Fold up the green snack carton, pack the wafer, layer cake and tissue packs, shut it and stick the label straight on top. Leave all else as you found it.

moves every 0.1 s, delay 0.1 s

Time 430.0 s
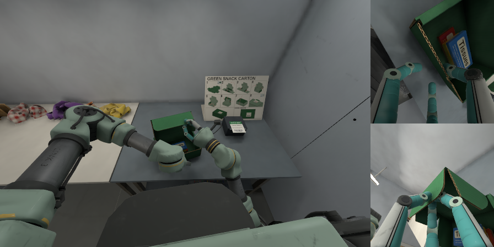C546 R502602356433503574505600501000t500491646i504504645m495503645e561642259 L491643326504591540467463587047t500531647i528484647m473484646e424566318 E492546

Lt500501500
R500496498497499500500
R500498498
hold
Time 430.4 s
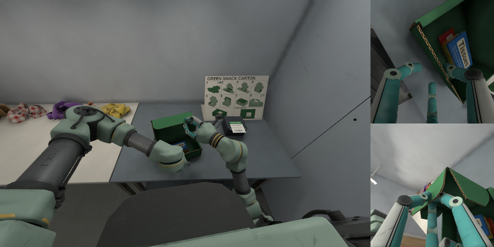C546 R502601356431508572505600494000t500491646i504503645m495503645e562641263 L491643326504591540467463587048t500531647i528484647m473484646e424566318 E492546

hold
L496483499
L489469496
L471460486
L454461477
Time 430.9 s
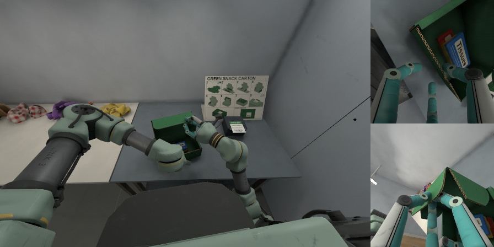C546 R502601355431509572505600493000t500491646i504503645m495503645e562641263 L489638326504591540466463587048t500532647i528484647m473484646e421561318 E492546

L440458477494500499500
Re500500502 L435453484487500498500e417462462
L434447493481501497500e411459451
L437443500479501496500t500504500i504498500m496498500e419456445
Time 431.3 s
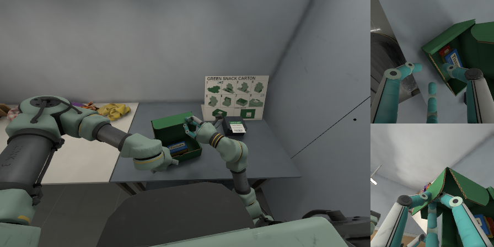C546 R502601356431509572505600493000t500490646i504503645m495503645e562641263 L472625320505594534466470589048t500532647i528484647m473484646e399550309 E492546

L448438510480501497500t500508500i507496500m493496500
L461433521482500499500
L478429532485500502500
L492428540487500505500t500502500
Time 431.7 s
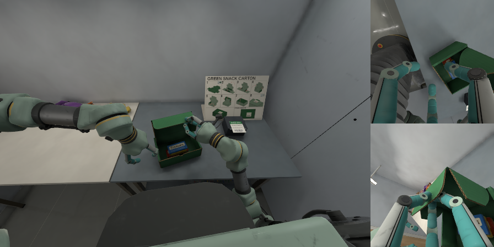C546 R502601356431509572506600493000t500490646i504503645m495503645e563641264 L456607323507599514466489594062t500539647i534480647m467481646e385536297 E492546

L504431547488501506500
L514438551487501505500
L529458555486501502500
L544479556484500498500
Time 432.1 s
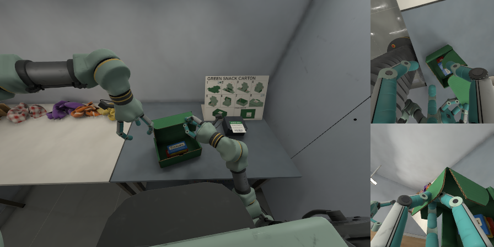C546 R502601356431509572506600493000t500490646i504503645m495503645e562641263 L456586337502600500467501594064t500540647i535480647m466480646e397522302 E492546

L556499555484500496500
L560510550485500495500
L555517536490500496500
L546519520
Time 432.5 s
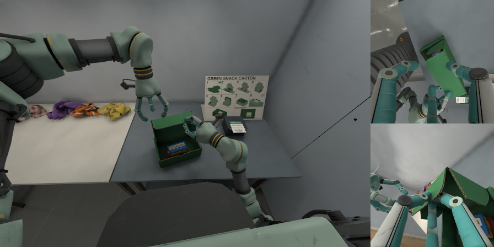C546 R502601355431509572506600493000t500490646i504503645m495503645e562641263 L472585353506598482468519593064t500540647i535480647m466480646e422525314 E492546

L530515508
hold
hold
hold
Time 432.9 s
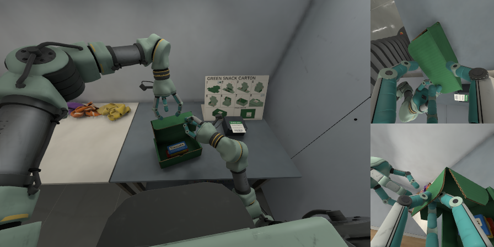C546 R502601355431508572505600493000t500490646i504503645m495503645e562641263 L481590357507598479468522592064t500540647i535480647m466480646e429529317 E492546

hold
Ri473484476m528484475 L499510496500499500500t500502500i502499500m498499500
Rt500524485i475484477m527485477 L499519495500498500500
Rt500523486i475485478m526485478 L499523494
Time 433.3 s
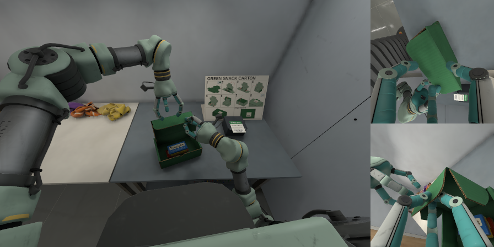C546 R502601355431509572505600493000t500490646i504503645m495503645e562641263 L481592357507598480467522592066t500541647i536479647m465479646e428530317 E492546

Rt500522486i476485479 L499520496500498500500
Rm525486479
Rt500517491i482489486m519489486
Rt500506497i493496496m507496496
